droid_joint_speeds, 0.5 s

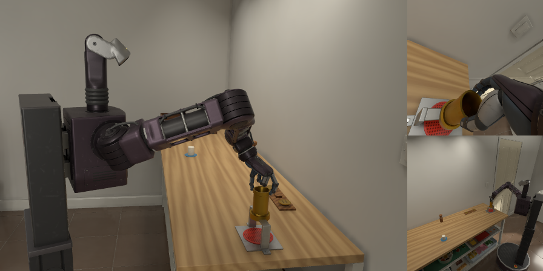R joints 118 31 -133 104 75 -78 125, 533 -191 181, -1 0 -100, 60 -80 0, 50, tips 13 8 105, 20 71 105, 6 71 105, -9 34 48, -18 34 43. Torso joints 679. Base. Camera -157 -1006 627, 48 84 -25, 87 -48 4

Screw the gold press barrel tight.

[0.08, -0.18, -0.18, -0.13, 0.27, 0.04, 0.19, 0.56, 0.001, -0.008, 0.002, 0.000, 0.005, 0.001, -0.002, 0.005, 0.003, 0.001, 0.003, -0.002, -0.001, 0.002, 0.000, -0.001, 0.000, 0.000, 0.000]
